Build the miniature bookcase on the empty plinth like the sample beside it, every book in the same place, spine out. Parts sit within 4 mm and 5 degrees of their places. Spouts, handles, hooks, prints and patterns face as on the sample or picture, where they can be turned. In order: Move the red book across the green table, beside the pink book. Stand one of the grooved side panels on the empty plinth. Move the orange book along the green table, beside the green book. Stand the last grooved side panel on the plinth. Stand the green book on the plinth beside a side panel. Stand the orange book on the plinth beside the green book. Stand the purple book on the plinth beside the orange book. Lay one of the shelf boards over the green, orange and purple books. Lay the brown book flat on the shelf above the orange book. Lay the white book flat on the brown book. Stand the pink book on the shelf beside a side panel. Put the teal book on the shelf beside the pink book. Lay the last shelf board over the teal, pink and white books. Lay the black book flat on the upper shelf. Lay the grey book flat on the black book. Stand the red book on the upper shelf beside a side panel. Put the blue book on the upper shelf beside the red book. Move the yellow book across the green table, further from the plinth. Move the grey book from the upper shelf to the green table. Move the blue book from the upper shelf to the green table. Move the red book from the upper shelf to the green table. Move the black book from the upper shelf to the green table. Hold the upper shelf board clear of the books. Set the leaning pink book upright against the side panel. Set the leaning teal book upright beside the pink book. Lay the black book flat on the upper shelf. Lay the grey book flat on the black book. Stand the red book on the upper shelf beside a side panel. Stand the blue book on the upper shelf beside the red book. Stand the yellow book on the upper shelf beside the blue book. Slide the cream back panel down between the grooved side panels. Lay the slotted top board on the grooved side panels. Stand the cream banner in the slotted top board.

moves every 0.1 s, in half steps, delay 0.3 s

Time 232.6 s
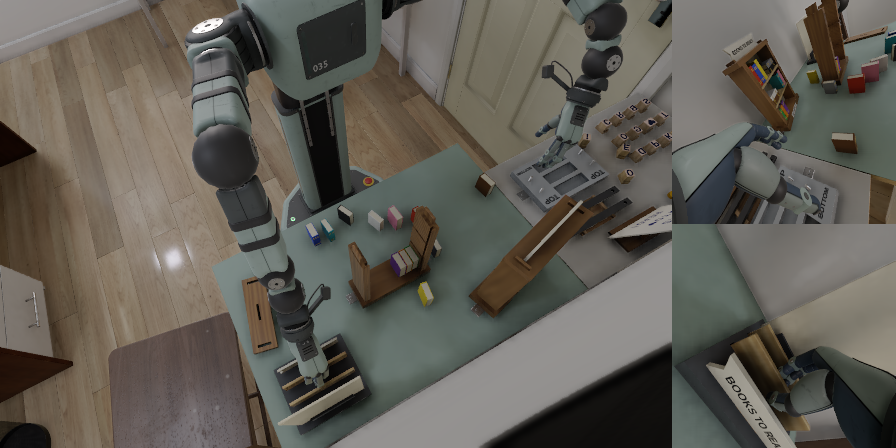C563 R471712271488597478548486413008t512529605i520549606m505550605r492534556e450606332 L605688389470595503513501599075t513505605i520417605m505416605r492466555e600615470

Rt501509497i499495498m500498498r500500499
Rt502514495i498493497m499496497r500500497
Rt502517493i498492496m499494496
Rt502515494
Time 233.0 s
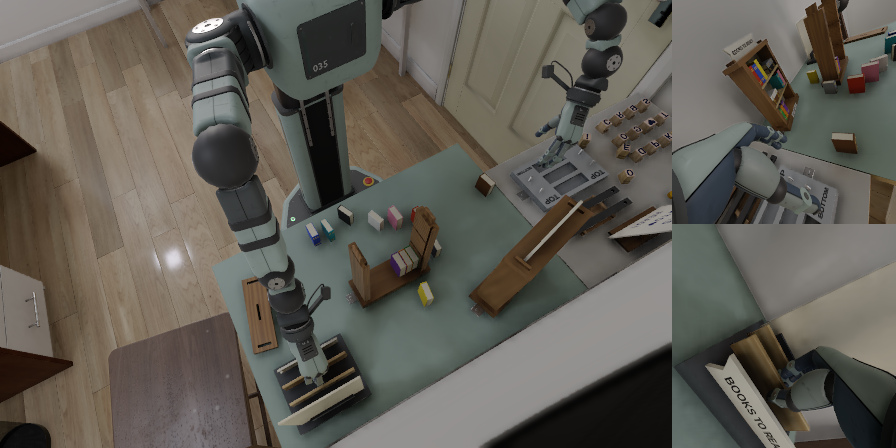C563 R471712271488597478548486413003t512531606i521546607m505547606r492534556e450606332 L605688389470595503513501599075t513505605i520417605m505416605r492466555e600615470

R497496501t502516494i498491496m500493497r500500498
R497486501t502515494r500500498
R497472501
R495458506496502498500r500500498
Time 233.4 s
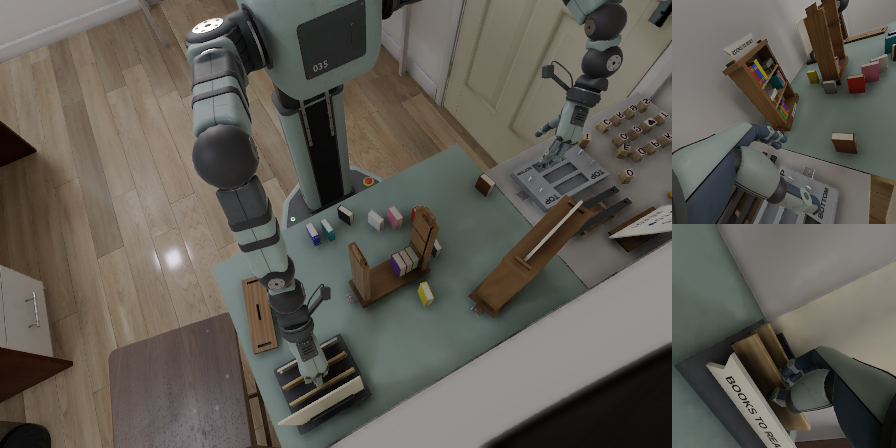C563 R471712271488597478548486413001t512533605i520546606m505547605r492534553e450606332 L605688389470595503513501599075t513505605i520417605m505416605r492466555e600615470

R489448512493506496500
R479436523486514493500r500500498
R469428533482522486500
R469436547488530476500r500501498e452446513
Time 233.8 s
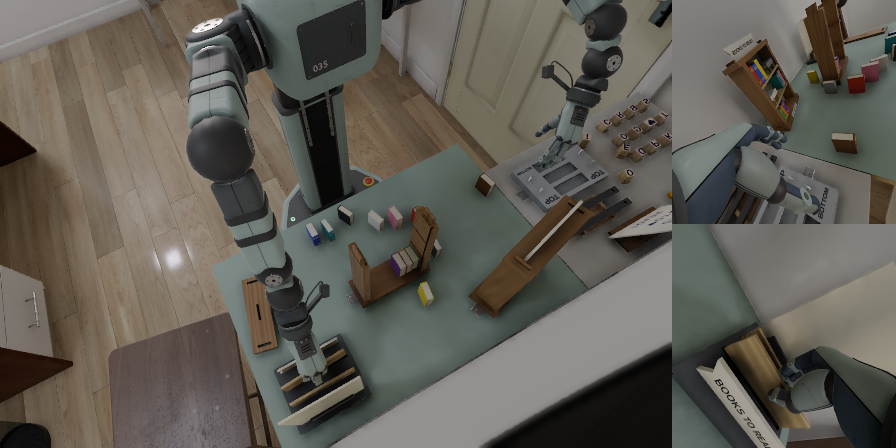C563 R471707271488597477548485413001t512533605i521546605m506547605r492534551e450601333 L605688389470595504513501599075t513505605i520417605m505416605r492466555e600615470

R473450556498538465500e443458511
R479468557512542455500e439470509
R486486556521540450500
R491498556527540449500r500501499
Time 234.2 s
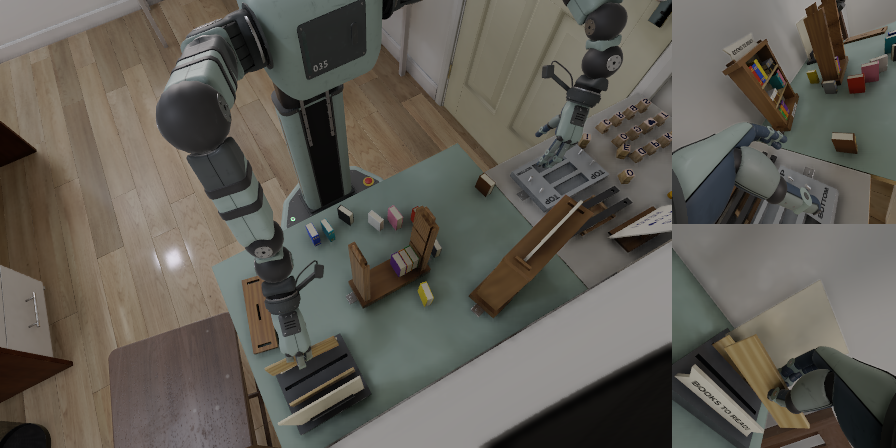C563 R466693278494595468531472409001t512533605i521546605m506547605r492534549e443589336 L605688389469595503513501599075t513505605i520417605m505416605r492466555e600615470

R494504555531538446500
R496510555531536446500
R499512554531536446500
R499514554532536447500
